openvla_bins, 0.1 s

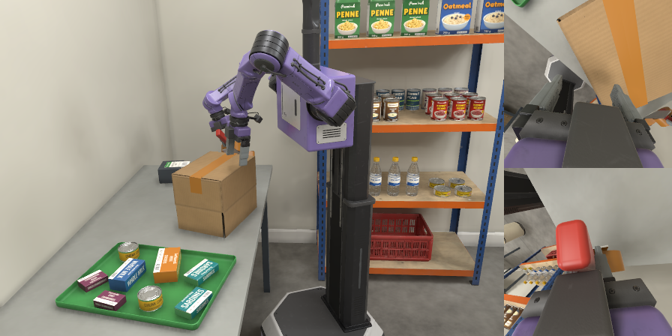R -113 -119 2048, 33 91 25, -90 22 38, 26. L -56 -41 1563, -8 91 40, -48 -39 78, 94. Base. Camera 777, -4 -94 -35

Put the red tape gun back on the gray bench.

125 132 133 141 146 127 0 128 128 128 128 128 128 255 128 128 128
